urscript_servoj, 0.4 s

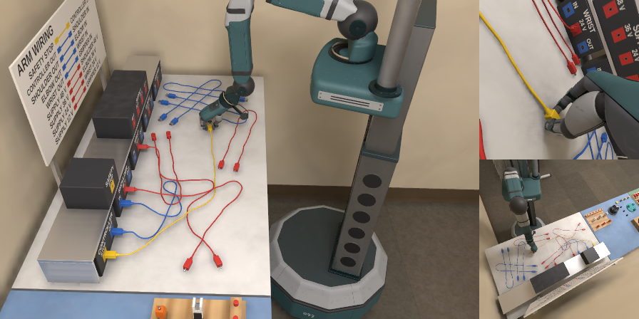R joints -9 68 117 -46 -29, 513 68 816, 17 -27 -95, 85 52 1, 3, tips 15 34 125, 16 61 126, 7 44 70. Torso joints 798. Base. Camera -21 1272 1814, 24 -71 -66, -94 -34 1
servoj([-0.1562, 1.1859, 2.0494, -0.8104, -0.5007])
rq_move(246)
set_thumb([0.015, 0.034, 0.125])
set_index([0.016, 0.061, 0.126])
set_middle([0.007, 0.044, 0.070])
set_torso([0.798])
set_base([0.000, 0.000, 0.0000])

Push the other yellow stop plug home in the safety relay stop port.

servoj([-0.1878, 1.2750, 2.0750, -1.0789, -0.8693])
rq_move(255)
set_thumb([0.016, 0.039, 0.124])
set_index([0.016, 0.056, 0.125])
set_middle([0.007, 0.044, 0.069])
set_base([0.000, 0.000, -0.0001])
